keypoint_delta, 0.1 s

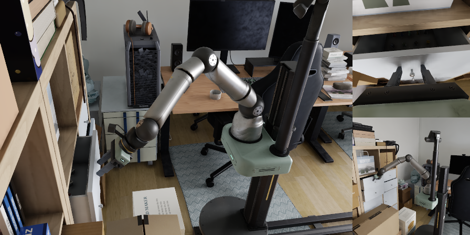R -235 746 822, -73 67 -12, -17 0 99, 50. Base. Camera 1770, 2 54 84, 100 -4 0

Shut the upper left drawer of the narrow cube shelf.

R464500495499500504501500495 B500500500
